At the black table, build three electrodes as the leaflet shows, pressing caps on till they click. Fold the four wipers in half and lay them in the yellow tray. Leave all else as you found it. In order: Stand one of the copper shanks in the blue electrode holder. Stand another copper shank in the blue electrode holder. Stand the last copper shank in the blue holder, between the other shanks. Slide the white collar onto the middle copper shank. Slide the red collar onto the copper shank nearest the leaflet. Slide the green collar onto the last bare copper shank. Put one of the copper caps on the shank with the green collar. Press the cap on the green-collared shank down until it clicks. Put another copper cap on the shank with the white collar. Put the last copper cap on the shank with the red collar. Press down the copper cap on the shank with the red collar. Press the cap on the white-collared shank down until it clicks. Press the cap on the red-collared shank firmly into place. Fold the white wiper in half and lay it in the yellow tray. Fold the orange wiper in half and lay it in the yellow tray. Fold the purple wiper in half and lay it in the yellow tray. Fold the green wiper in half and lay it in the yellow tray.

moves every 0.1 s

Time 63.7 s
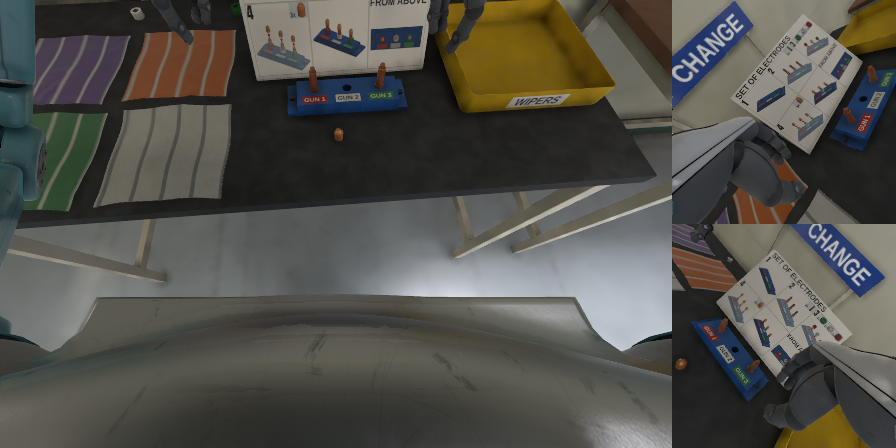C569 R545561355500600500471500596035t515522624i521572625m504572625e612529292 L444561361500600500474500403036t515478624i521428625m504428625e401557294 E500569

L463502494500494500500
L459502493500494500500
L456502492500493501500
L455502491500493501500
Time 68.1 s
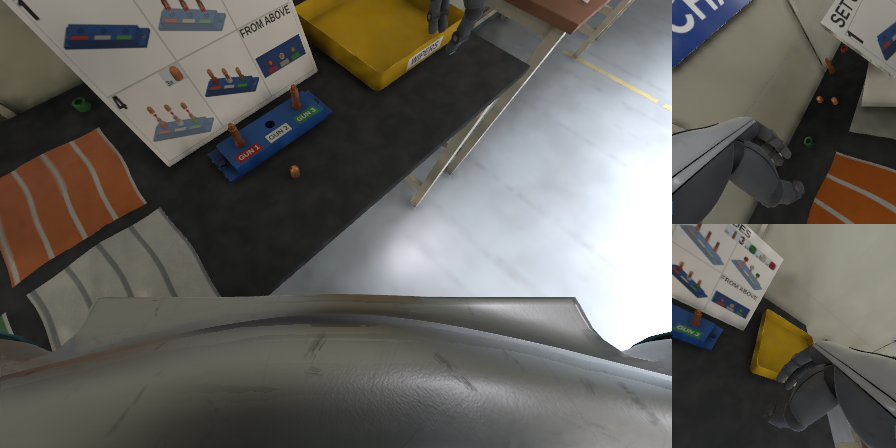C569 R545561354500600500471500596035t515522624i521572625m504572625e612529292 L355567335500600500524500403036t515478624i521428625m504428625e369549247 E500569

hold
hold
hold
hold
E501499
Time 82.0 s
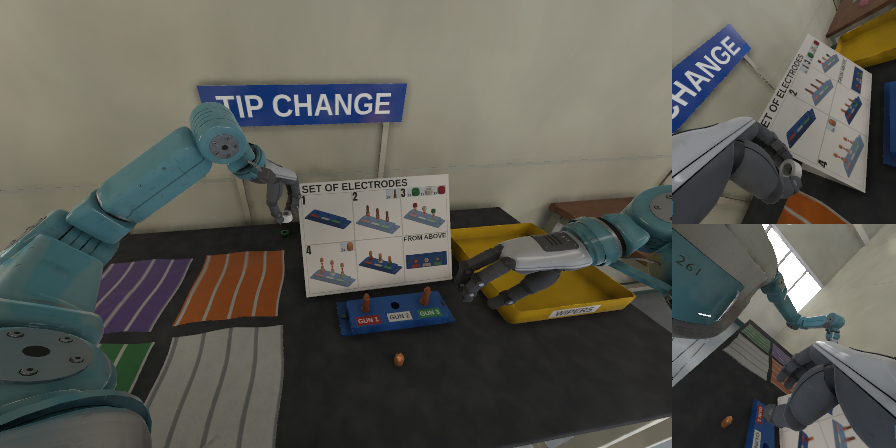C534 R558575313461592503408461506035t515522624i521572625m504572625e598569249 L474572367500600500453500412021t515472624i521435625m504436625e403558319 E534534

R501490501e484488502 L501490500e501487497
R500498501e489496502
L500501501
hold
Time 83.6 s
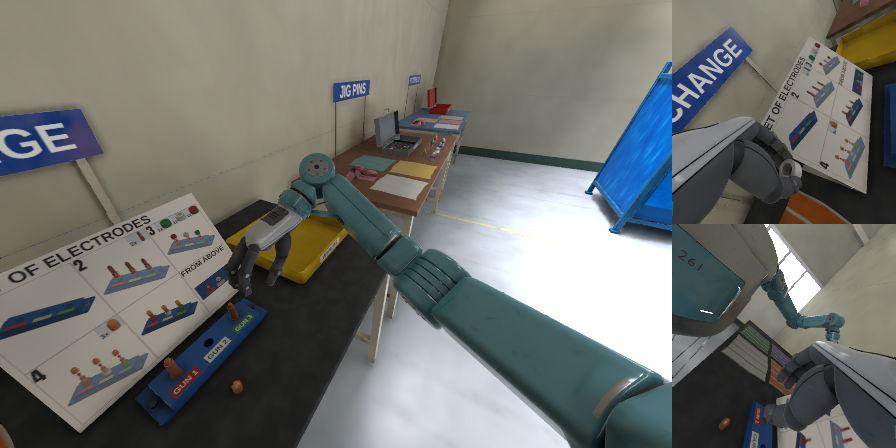C533 R459578322478592468447461424035t515522624i521572625m504572625e531571319 L369575278500600500551500414021t515472624i521435625m504436625e375559192 E475533

E338496
E349496
E365497
E387497
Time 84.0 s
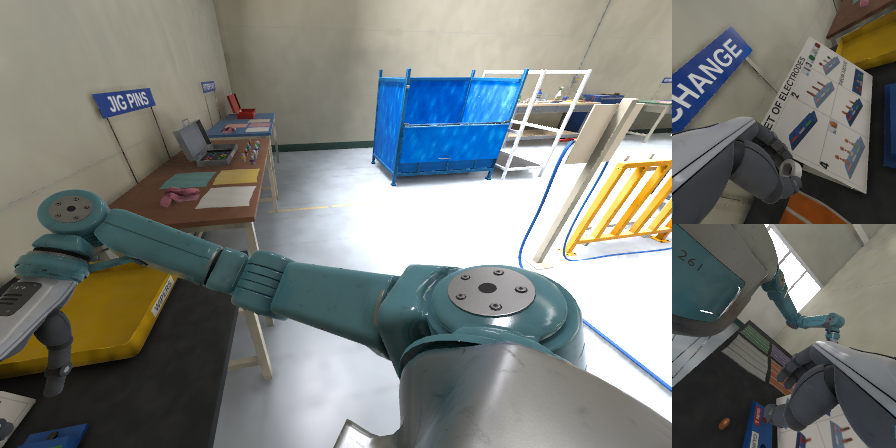C532 R411579276502592461505461408035t515522624i521572625m504572625e470571318 L367575186500600500593500464021t515472624i521435625m504436625e424560121 E438532

E413498
E442498
hold
hold
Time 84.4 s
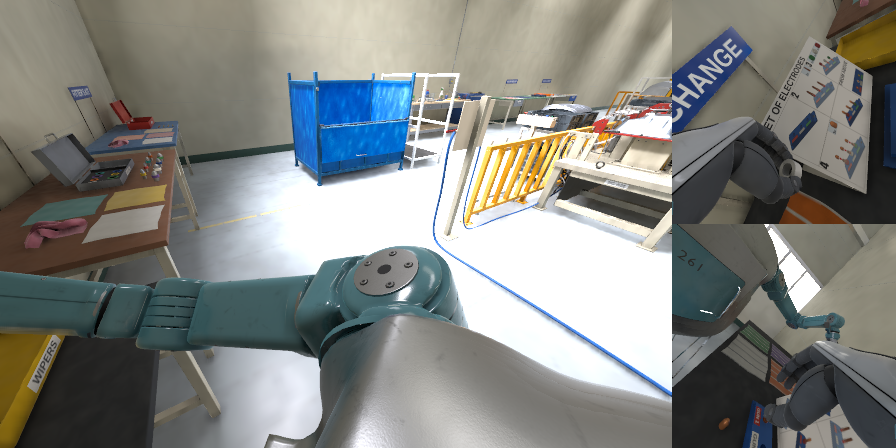C531 R402579252512592463528461412035t515522624i521572625m504572625e448571307 L383575154500600500599500488021t515472624i521435625m504436625e454560105 E423531

hold
hold
hold
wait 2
R502501508501501501500e503501510
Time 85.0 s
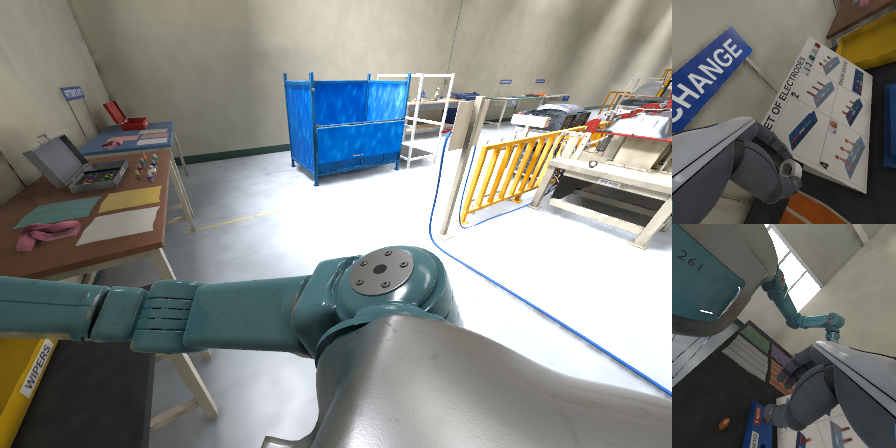C531 R402579251512592463528461412035t515522624i521572625m504572625e448571307 L383575153500600500599500489021t515472624i521435625m504436625e455560105 E423531

R504501516502503502500e507501522
R506501524502505503500e511500532
R507501529502506503500e515501534
R509502535503507504500e519504534
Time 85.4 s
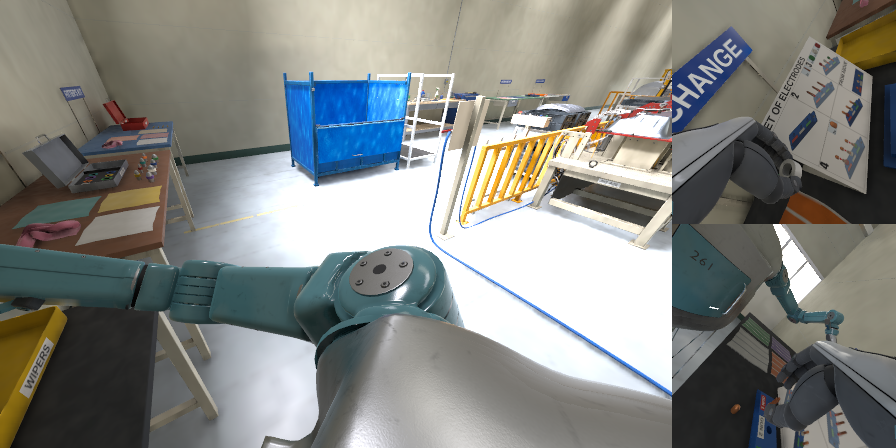C531 R404579262505594466523466409035t515522624i521572625m504572625e452571318 L383575153500600500599500489021t515472624i521435625m504436625e455560105 E423531

R511502541504508505500
R512502547504508505500
R513503550504509505500
R513503550505510506500
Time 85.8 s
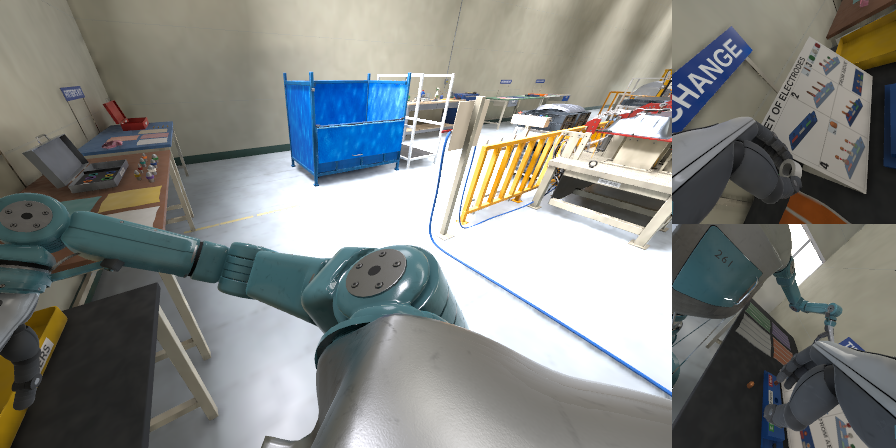C531 R409581283492596472513473405035t515522624i521572625m504572625e463574333 L383575153500600500599500489021t515472624i521435625m504436625e455560105 E423531

R513503550505510506500
R513503550505509506500
R513502550505509506500
R512502550505510506500
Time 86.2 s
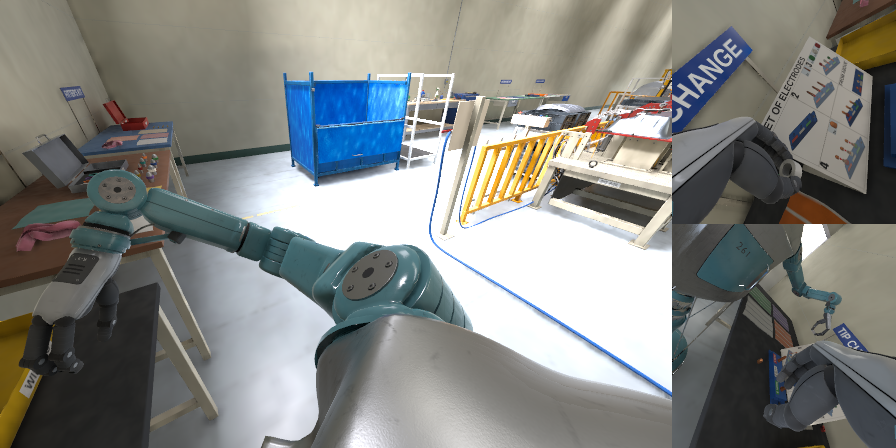C531 R414582304480596481501481402035t515522624i521572625m504572625e478574346 L383575153500600500599500489021t515472624i521435625m504436625e455560105 E423531

R512503550505510506500
R513503550505510506500
R513503550505509506500
R513503550505509506500e537489516
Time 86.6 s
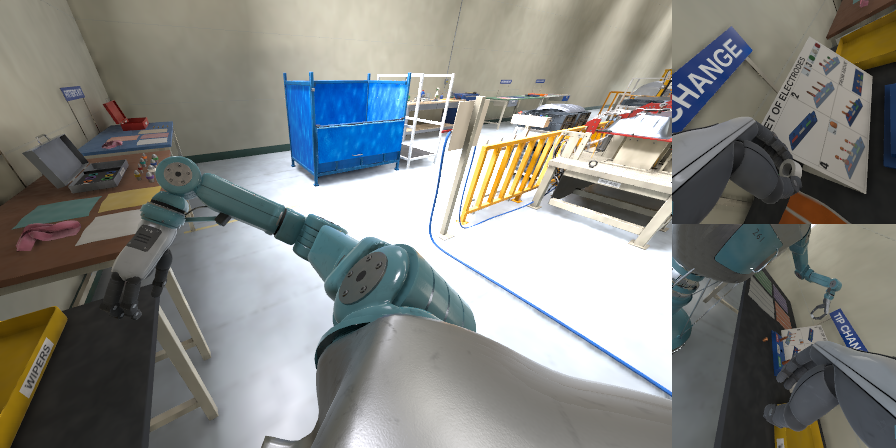C531 R419583326469595491489487401035t515522624i521572625m504572625e494572354 L383575153500600500599500489021t515472624i521435625m504436625e455560105 E423531

R513503550505510506500e535491513
R515503549505510506500e534493510
R516504547505510506500
R518504546505510506500
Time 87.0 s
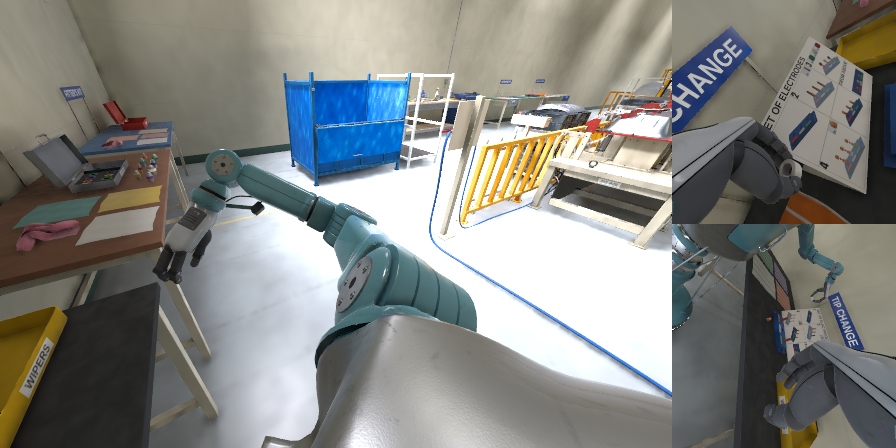C531 R425584348459591503475492404035t515522624i521572625m504572625e509568359 L383575153500600500599500489021t515472624i521435625m504436625e455560105 E423531

R520504545505510506500
R523505544506511506500
R524506543506511507500e531509495
R527506541506511507500e525523489
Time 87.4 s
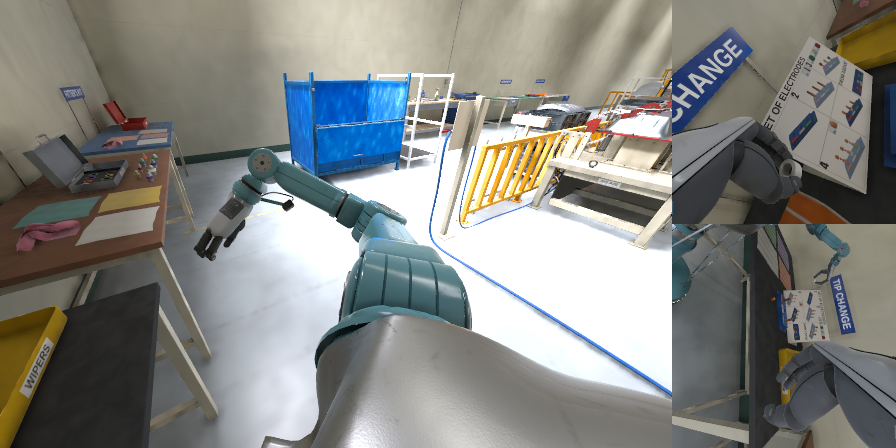C531 R434586367452586517461496408035t515522624i521572625m504572625e524567360 L383575153500600500599500489021t515472624i521435625m504436625e455560105 E423531

R529507541506512507500
R532507540506513507500
R535508539506513507500
R536508537506513506500
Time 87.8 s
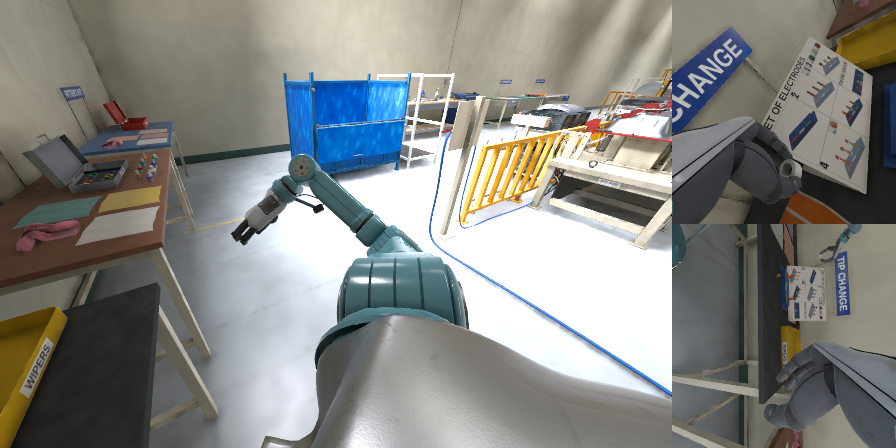C531 R448588385447578533445498416035t515522624i521572625m504572625e533579353 L383575153500600500599500489021t515472624i521435625m504436625e455560105 E423531

R535509537506512506500
R535509537506512507500
R535509537506512507500
R535509536506513507500
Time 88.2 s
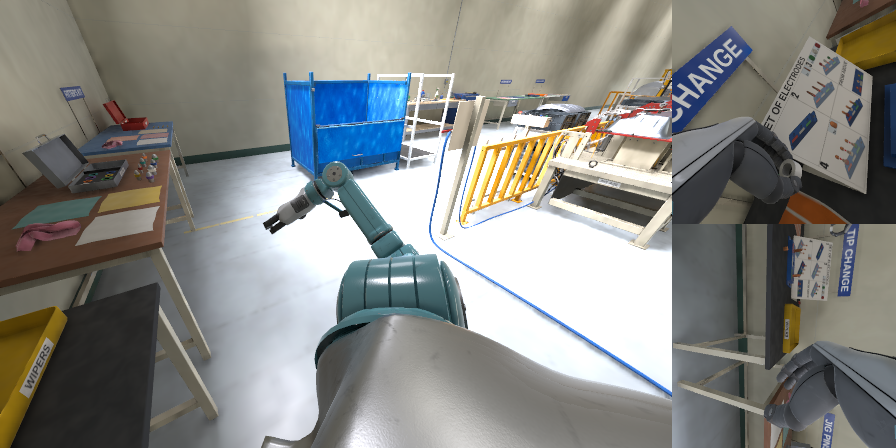C531 R463591401446569549432498427035t515522624i521572625m504572625e538587346 L383575153500600500599500489021t515472624i521435625m504436625e455560105 E423531

R535509536506513507500
R535508537506512507500
R534508536505512507500
R531508533505511507500
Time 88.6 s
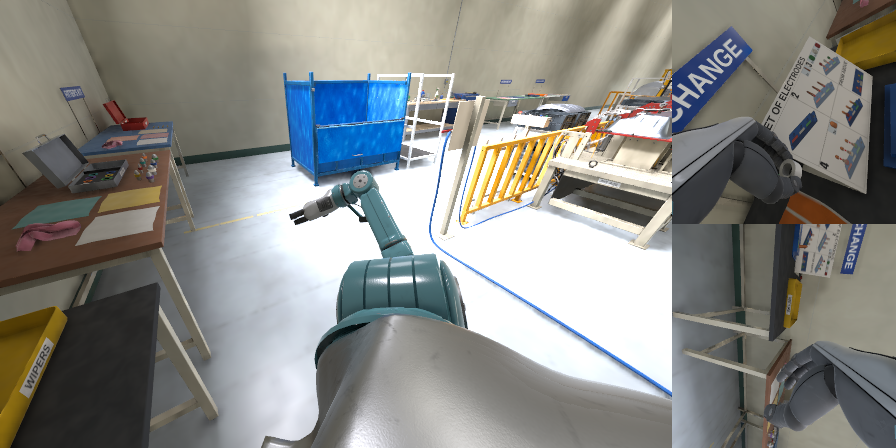C531 R477594415449560562421496438035t515522624i521572625m504572625e541591342 L383575153500600500599500489021t515472624i521435625m504436625e455560105 E423531

R527506529505510506500
R522505524504509505500
R518505520503507503500
R513503515502505502500
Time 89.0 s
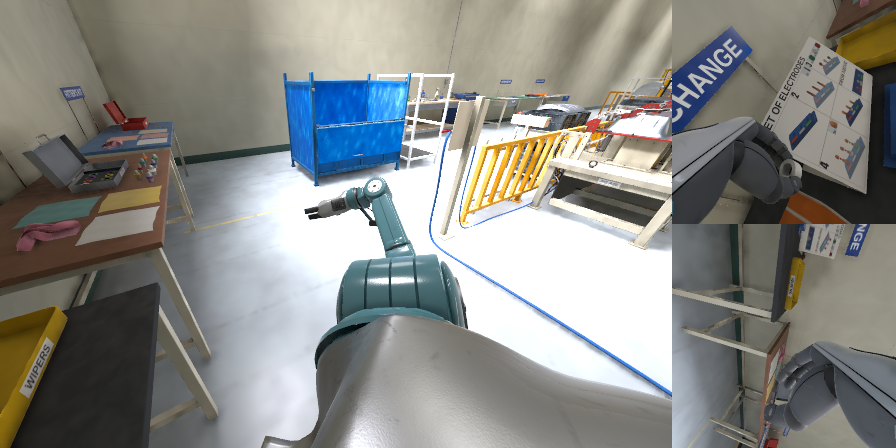C531 R487596427453552571414493449035t515522624i521572625m504572625e540592342 L383575153500600500599500489021t515472624i521435625m504436625e455560105 E423531

R509502510502504502500
R505501505
hold
hold
hold
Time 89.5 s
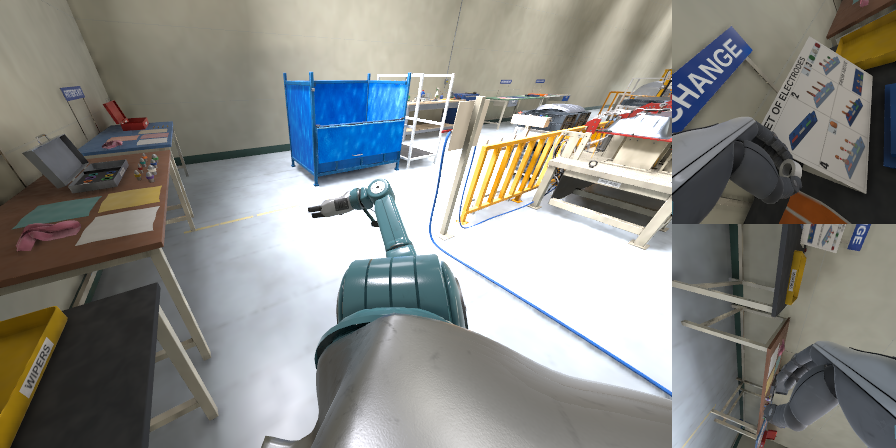C531 R489596429454550573413492451035t515522624i521572625m504572625e540591342 L383575153500600500599500489021t515472624i521435625m504436625e455560105 E423531

B500499501
B499497505
B498494510
B498491516
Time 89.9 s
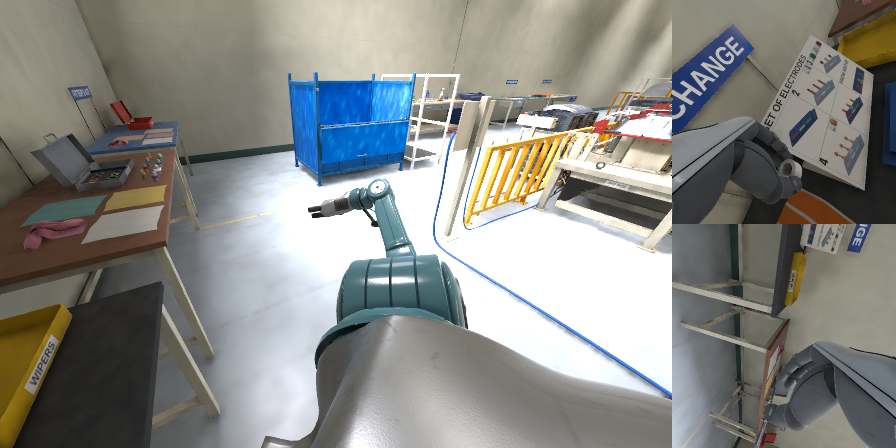C531 R489596429454550574413492451035t515522624i521572625m504572625e541592341 L383575153500600500599500489021t515472624i521435625m504436625e454560105 E423531

B497488521
B496485526
B496482531
B495480537
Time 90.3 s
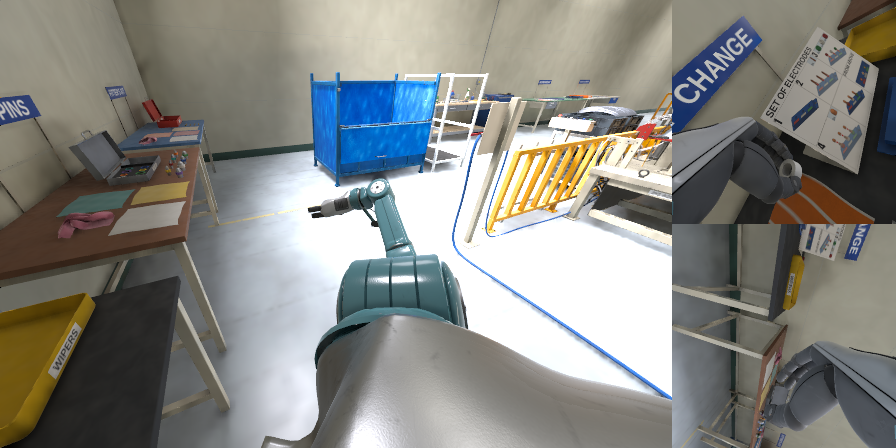C531 R489596429454550574413492451035t515522624i521572625m504572625e541592341 L383575153500600500599500489021t515472624i521435625m504436625e452560105 E423531

B494477541
B494474545
B494472550
R500501501 B493470554
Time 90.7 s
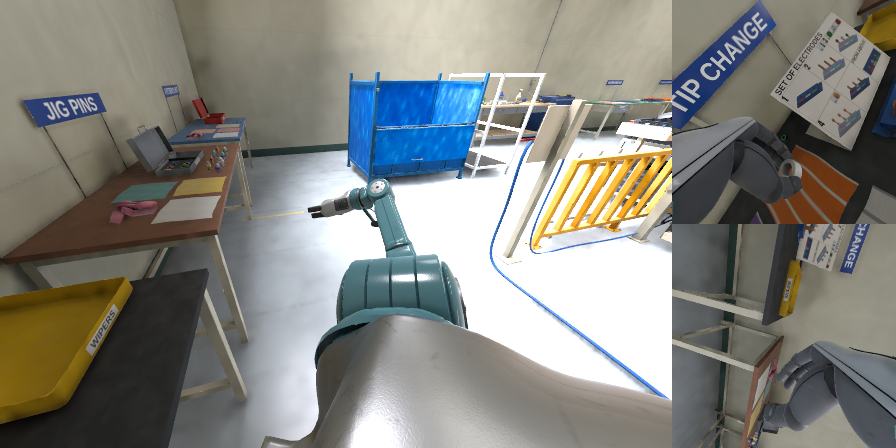C531 R489596429454550573413492451035t515522624i521572625m504572625e542592340 L383575153500600500599501489021t515472624i521435625m504436625e452560105 E423531

B493467558
B493465562
B492463566
B491461569
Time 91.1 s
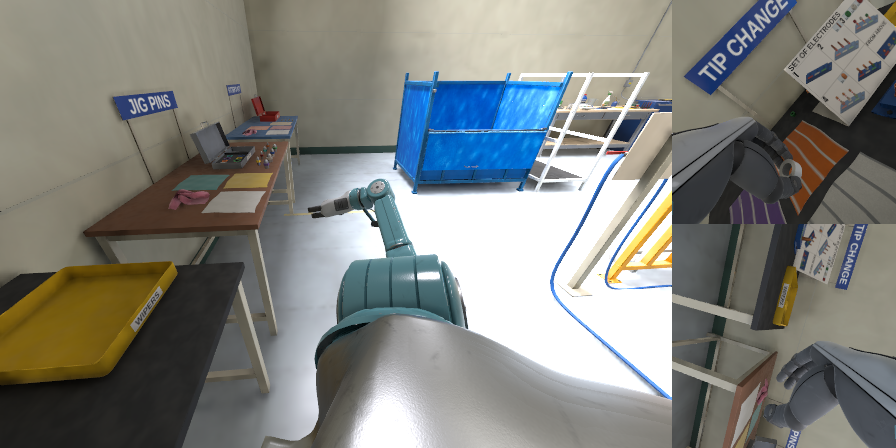C531 R489596430454550573413492451035t515522624i521572625m504572625e542591339 L383575153500600500599500489021t515472624i521435625m504436625e451560105 E423531

B491459571
B492458574
L500500501499500499500 B492457576
B491456578
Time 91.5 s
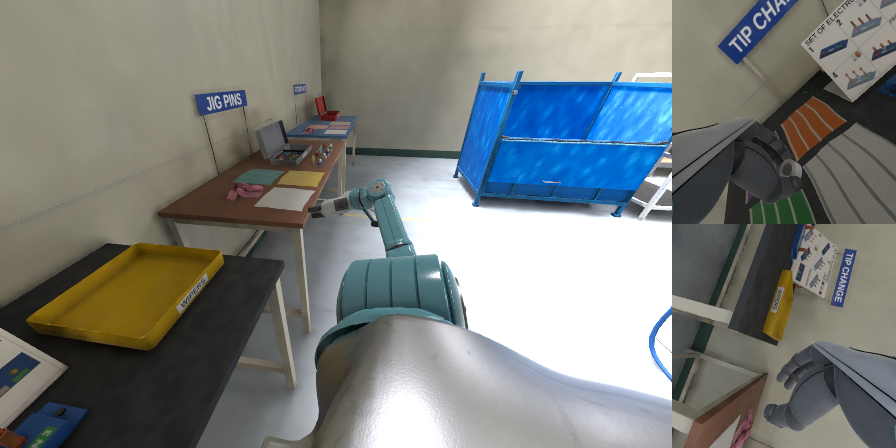C531 R489596430454550573413492451035t515522624i521572625m504572625e540591342 L383575153500600500599500489021t515472624i521435625m504436625e455560105 E423531

B491454580
B491453582
L499500501 B490453583
B490453583
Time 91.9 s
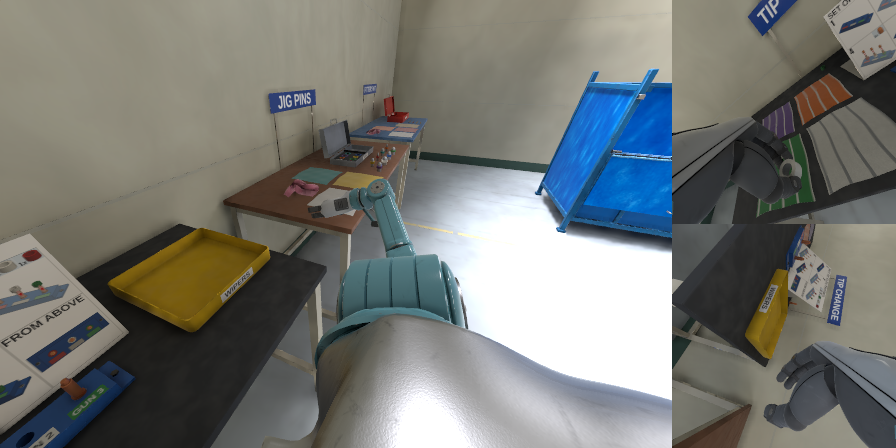C531 R489596429454550573413492451035t515522624i521572625m504572625e540591342 L383575153500600500599500489021t515472624i521435625m504436625e454560105 E423531

B491453583
B491453583
B491453583
B491453582
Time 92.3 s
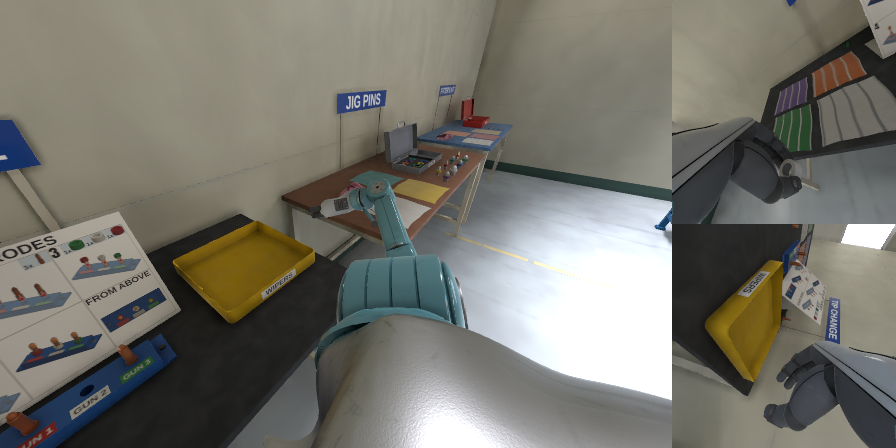C531 R489596430454550573413492451035t515522624i521572625m504572625e543591339 L383575153500600500599500489021t515472624i521435625m504436625e449560105 E423531

B491454581
B491455580
B491456579
B491457576
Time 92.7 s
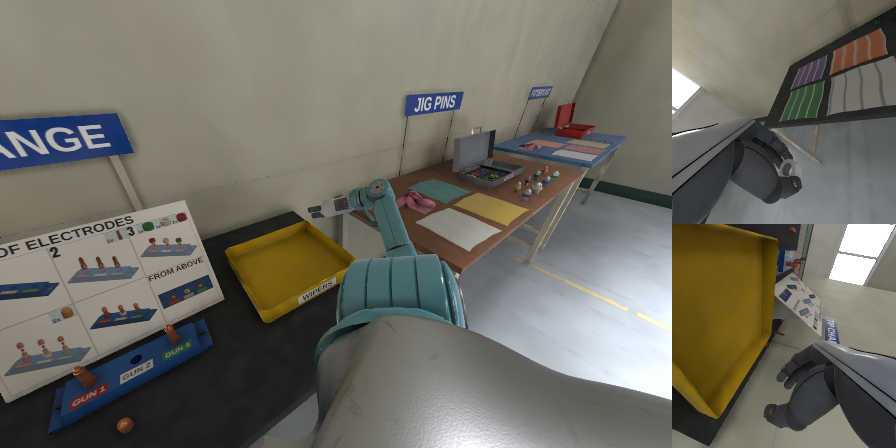C531 R489596430454550573413492451035t515522624i521572625m504572625e542591339 L383575153500600500599500489021t515472624i521435625m504436625e450560105 E423531

B491458573
B491459571
B492461568
B493464565
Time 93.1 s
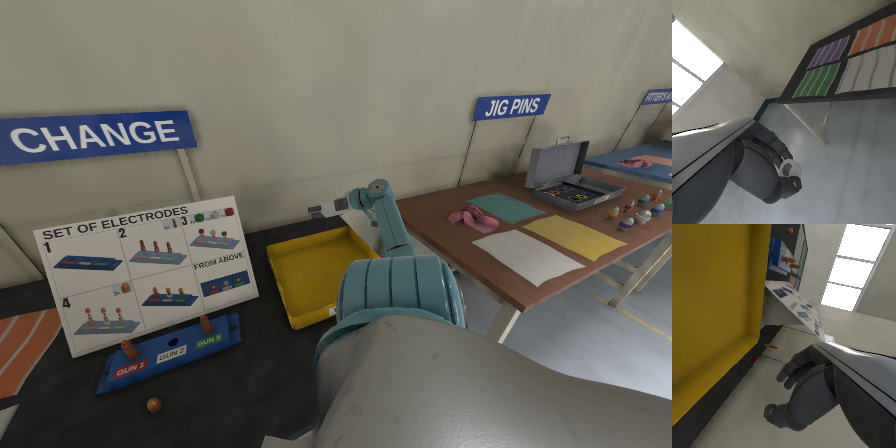C531 R489596429454550573413492451035t515522624i521572625m504572625e542591339 L383575153500600500599500489021t515472624i521435625m504436625e450560105 E423531

B493466561
B493467558
B493470554
B493472549
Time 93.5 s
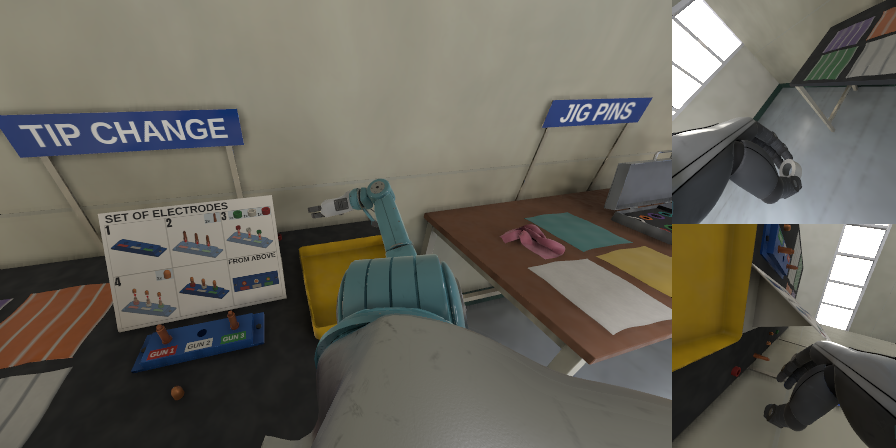C531 R489596429454550573413492451035t515522624i521572625m504572625e541591340 L383575153500600500599500489021t515472624i521435625m504436625e451560105 E423531

B494475544
B495478540
B495480535
B495483530
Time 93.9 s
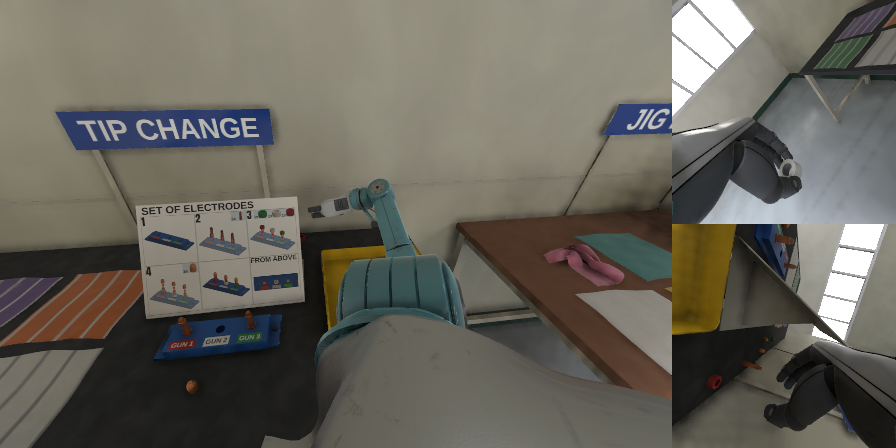C531 R489596430454550573413492451035t515522624i521572625m504572625e541591341 L383575153500600500599500489021t515472624i521435625m504436625e452560105 E423531

B496486525
B497489520
B498492515
B499494510
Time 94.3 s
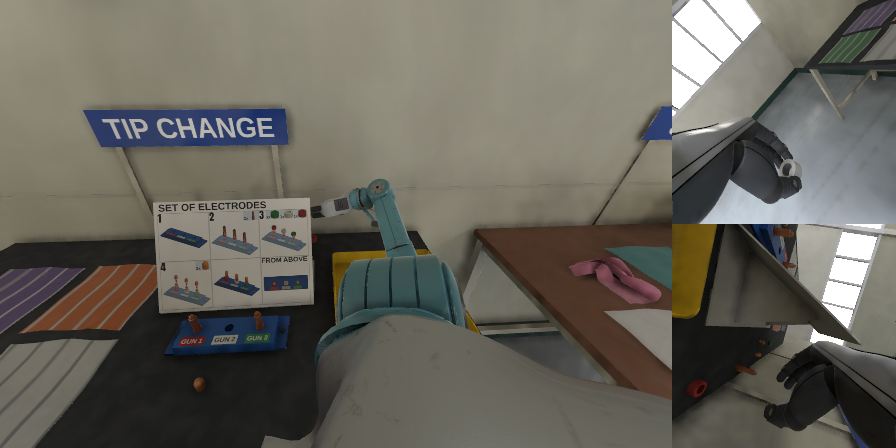C531 R489596429454550573413492451035t515522624i521572625m504572625e540591341 L383575153500600500599500489021t515472624i521435625m504436625e454560105 E423531

hold
hold
hold
hold
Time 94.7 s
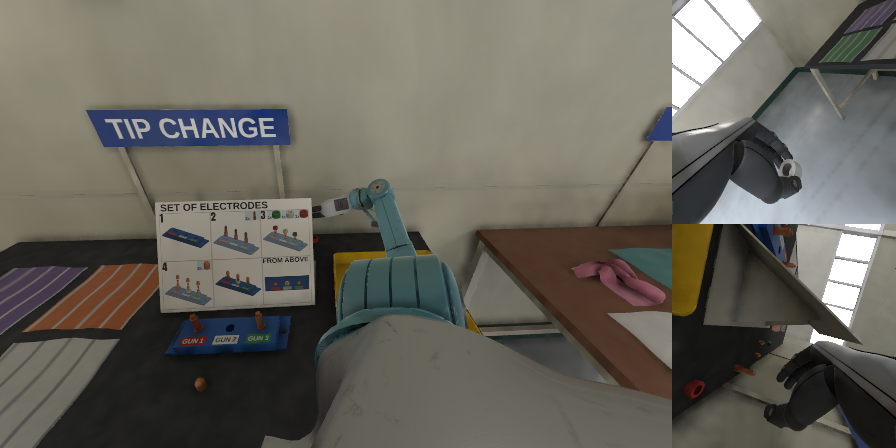C531 R489596430454550573413492451035t515522624i521572625m504572625e540592342 L383575153500600500599500489021t515472624i521435625m504436625e454560106 E423531

hold
E501500
E515503
E542509
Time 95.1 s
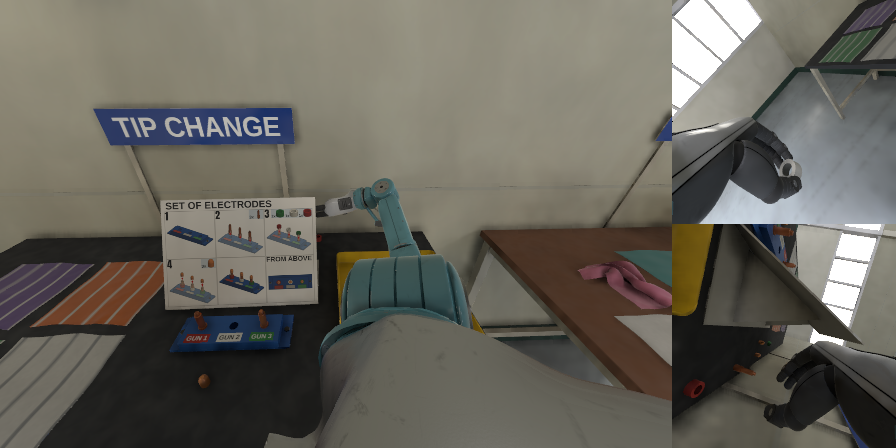C531 R492596430455550574412492452035t515522624i521572625m504572625e542591341 L382575154500600500599500487021t515472624i521435625m504436625e452560106 E424532

E573515
E592519
E591518
E569514
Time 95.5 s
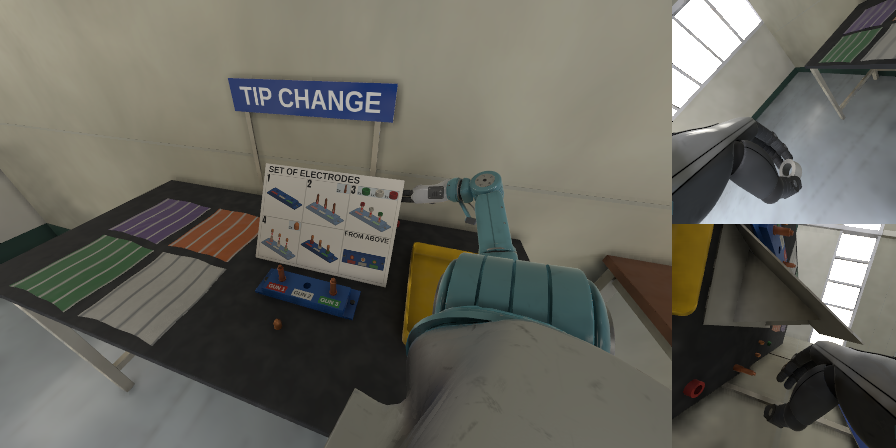C536 R570595419487550586401492489035t515522624i521572625m504572625e582590318 L363573207500600500587500450021t515472624i521435625m504436625e409558135 E446536

hold
hold
hold
hold
hold
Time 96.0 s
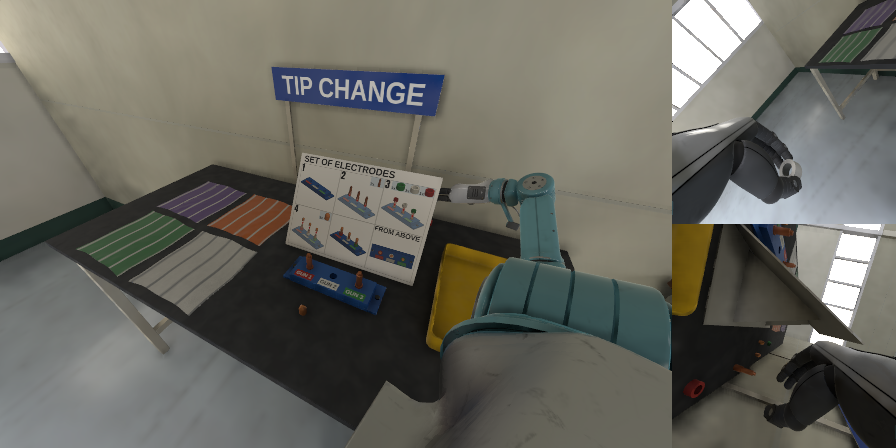C537 R587594412495550587400492499035t515522624i521572625m504572625e589589311 L361573220500600500582500443021t515472624i521435625m504436625e401558144 E451537

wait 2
B499497500
B497487500
B496479500
B496481500
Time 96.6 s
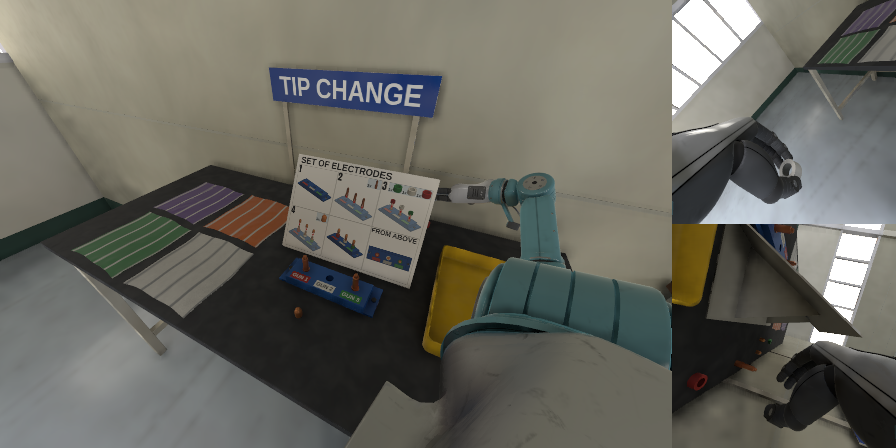C537 R587594412495550587400492499035t515522624i521572625m504572625e590589311 L361573220500600500582500443021t515472624i521435625m504436625e401558145 E451537

hold
hold
hold
hold
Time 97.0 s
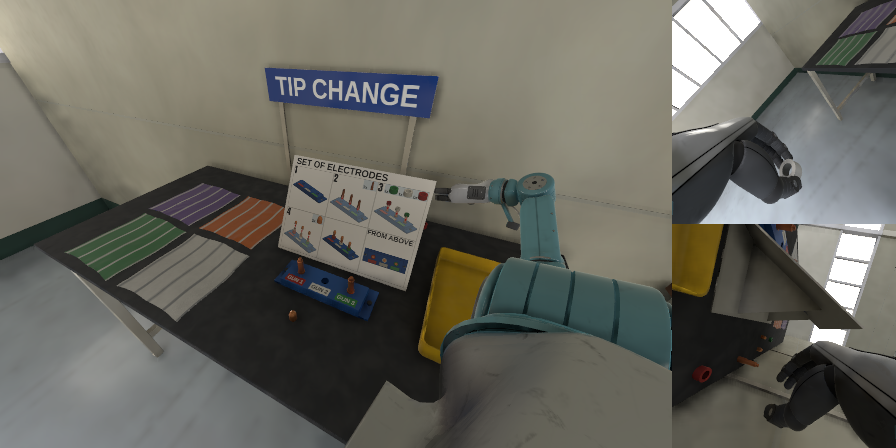C537 R587594412495550587400492498035t515522624i521572625m504572625e590589311 L361573220500600500582500443021t515472624i521435625m504436625e401558145 E451537

hold
hold
hold
hold
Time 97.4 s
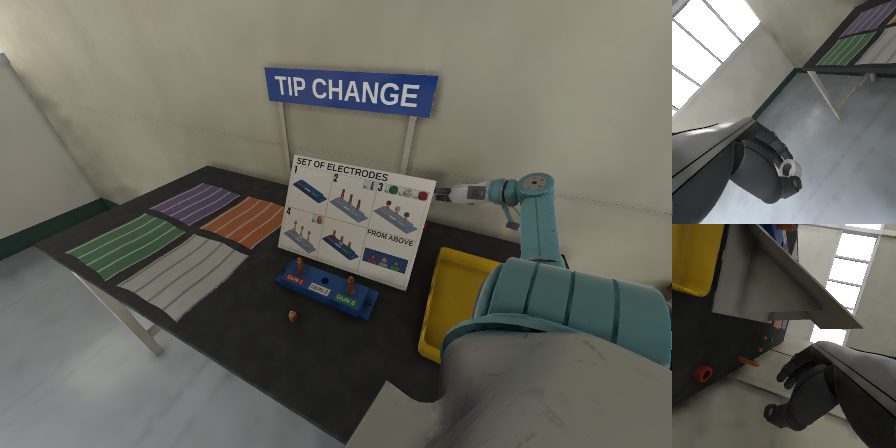C537 R587594412495550587400492499035t515522624i521572625m504572625e590589311 L361573220500600500582500443021t515472624i521435625m504436625e401558144 E451537

hold
hold
Re510494494
Re518488489
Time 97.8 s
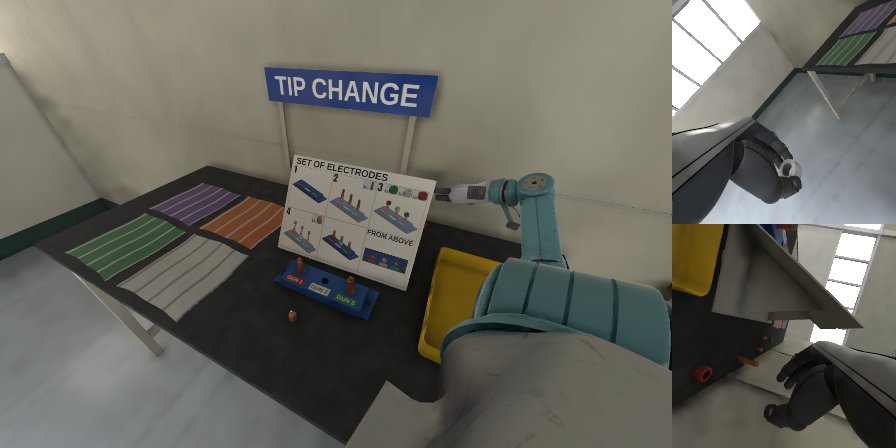C537 R587594412495550587400492499035t515522624i521572625m504572625e591589310 L361573220500600500582500443021t515472624i521435625m504436625e401558144 E451537

Re520485489 Lt500488497i500505499m500506497
Re519484490
Re518483491
Re516483493
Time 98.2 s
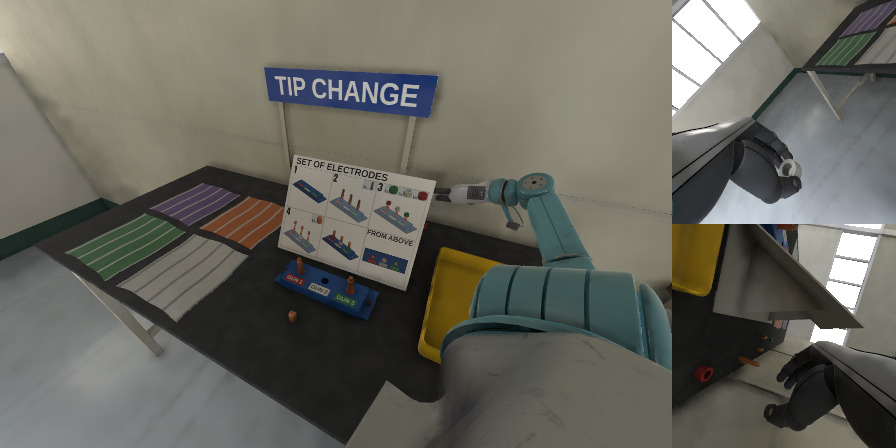C537 R587594412495550586400492499035t515522624i521572625m504572625e599582305 L361573220500600500582500443021t515472624i521435625m504436625e401558144 E451537

Re514483494
hold
hold
hold
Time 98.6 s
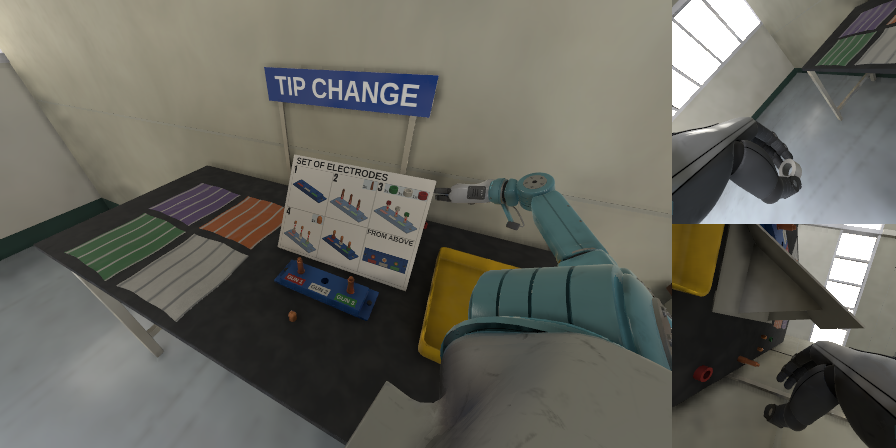C537 R587594412495550587400492499035t515522624i521572625m504572625e603577304 L361573220500600500582500443021t515472624i521435625m504436625e401558144 E451537

hold
R496502503
R492505507
R488507511
R486509513e495499510
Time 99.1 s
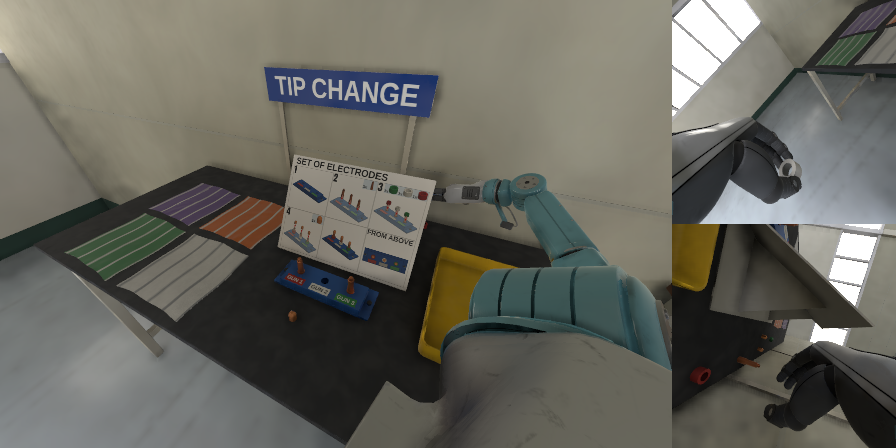C537 R585595414495550587400492499035t515522624i521572625m504572625e601578306 L361573220500600500582500443021t515472624i521435625m504436625e401558144 E451537

R482511516e493499513
R480513519500501500500e490500515
R480513519
R481511517
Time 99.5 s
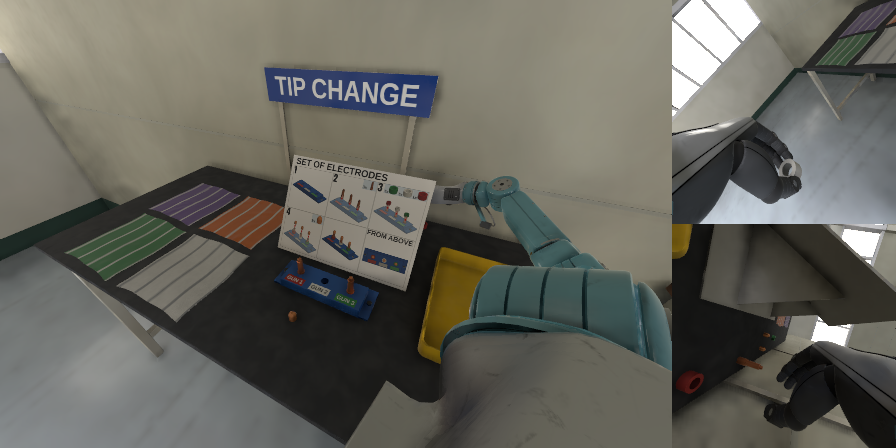C537 R576601422496550587400492500035t515522624i521572625m504572625e597578313 L361573220500600499582500443021t515472624i521435625m504436625e401558144 E451537

R483510514
R486508512
R490507509
R493504507
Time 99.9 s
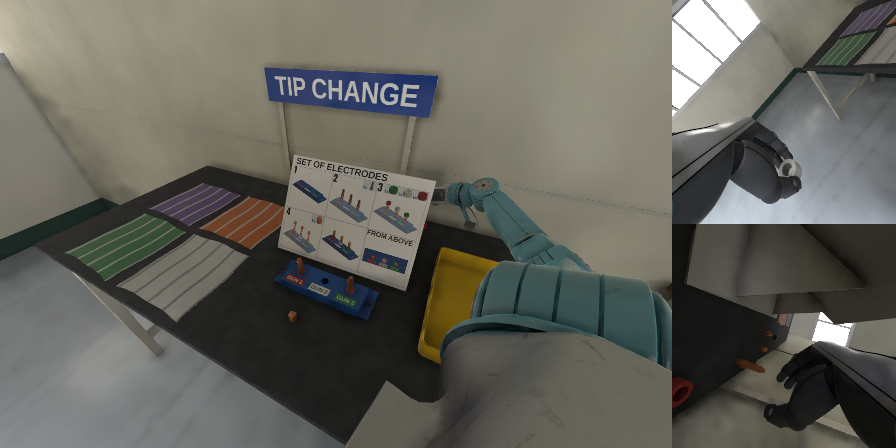C537 R570605427496550587400492500035t515522624i521572625m504572625e593579318 L361573220500600499582500443021t515472624i521435625m504436625e401558144 E451537

R496502504
hold
hold
hold
R498501501
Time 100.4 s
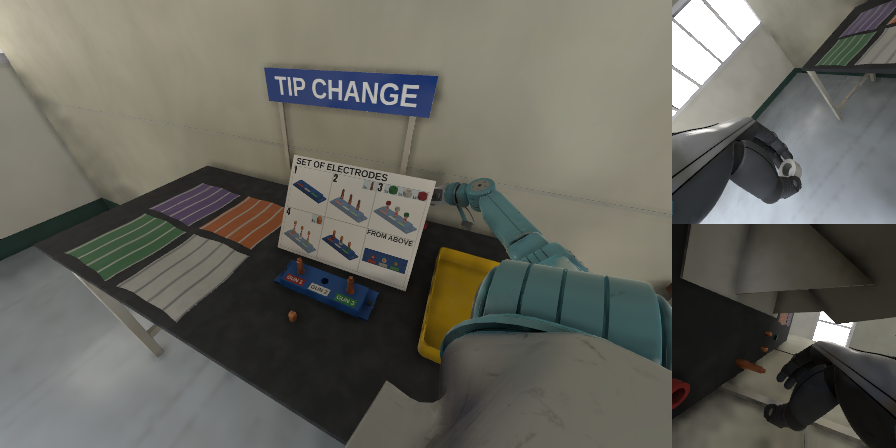C537 R569606429496550587400492500035t515522624i521572625m504572625e592578319 L361573220500600500582500443021t515472624i521435625m504436625e401558144 E451537

R495502503
R492502506
R491502507
R489504509
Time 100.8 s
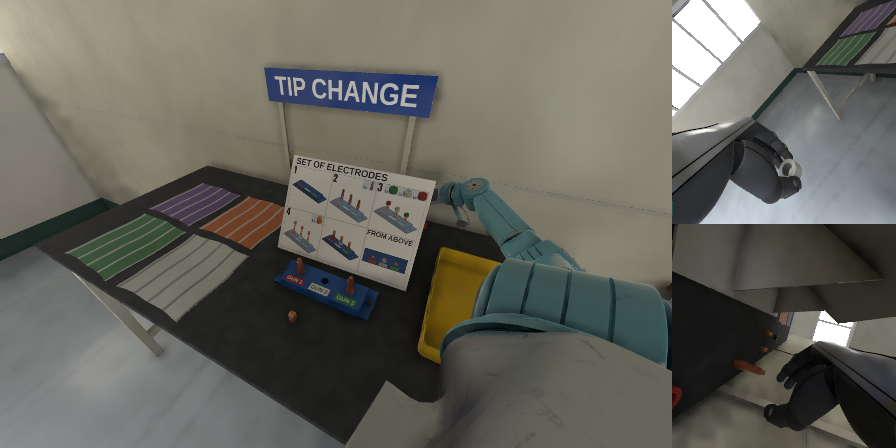C537 R566606430496550587400492499035t515522624i521572625m504572625e590579321 L361573220500600500582500443021t515472624i521435625m504436625e401558144 E451537

R487505510
R485505511
R485505512
R485505513e487497512
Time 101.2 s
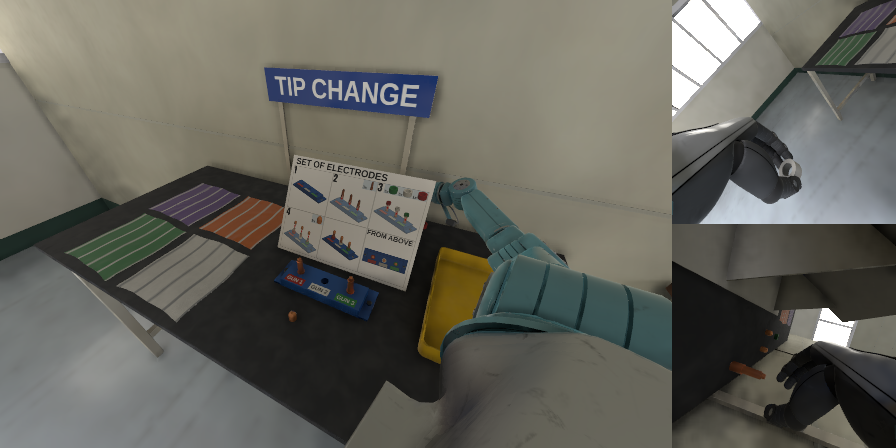C537 R560609435496550587400492500035t515522624i521572625m504572625e585579326 L361573220500600499582500443021t515472624i521435625m504436625e401558144 E451537

R484505512e487498512
R485505511e486499511 Li499507498m501505498
R487505510e486499509
R490503508
